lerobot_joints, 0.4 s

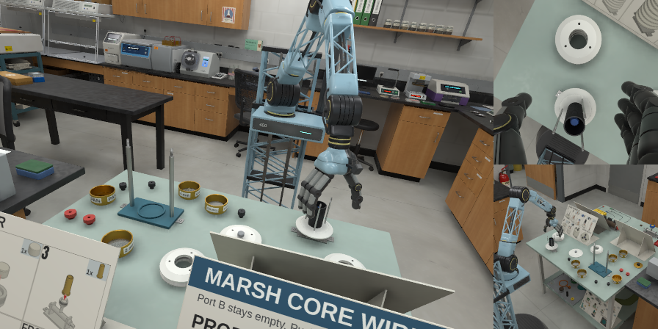R joints -27 34 -9 101 13 36 72, 728 265 162, 14 11 -98, 47 -88 -3, 142, tips 0 -85 177, 30 81 178, 0 81 178, -30 81 178. Torso joints 517. Base. Camera 1526 151 619, -89 -17 -43, -24 96 11
{"j1.pos": -26.9, "j2.pos": 34.0, "j3.pos": -8.6, "j4.pos": 100.9, "j5.pos": 13.4, "j6.pos": 36.2, "j7.pos": 72.0, "grip.pos": 93, "thumb_x.pos": 0.0, "thumb_y.pos": -84.6, "thumb_z.pos": 176.6, "index_x.pos": 30.3, "index_y.pos": 81.2, "index_z.pos": 178.3, "middle_x.pos": 0.0, "middle_y.pos": 81.1, "middle_z.pos": 178.4, "ring_x.pos": -30.3, "ring_y.pos": 80.8, "ring_z.pos": 178.3, "t1.pos": 517.4, "forward.pos": 0.0, "left.pos": 0.0, "turn_left.pos": 0.0}

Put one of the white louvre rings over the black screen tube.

{"j1.pos": -33.6, "j2.pos": 44.0, "j3.pos": -17.6, "j4.pos": 88.3, "j5.pos": 19.6, "j6.pos": 42.5, "j7.pos": 100.1, "grip.pos": 92, "thumb_x.pos": 0.0, "thumb_y.pos": -81.6, "thumb_z.pos": 176.6, "index_x.pos": 30.3, "index_y.pos": 79.9, "index_z.pos": 178.3, "middle_x.pos": 0.0, "middle_y.pos": 80.3, "middle_z.pos": 178.4, "ring_x.pos": -30.3, "ring_y.pos": 79.9, "ring_z.pos": 178.7, "t1.pos": 517.4, "forward.pos": -0.1, "left.pos": 0.0, "turn_left.pos": 0.0}
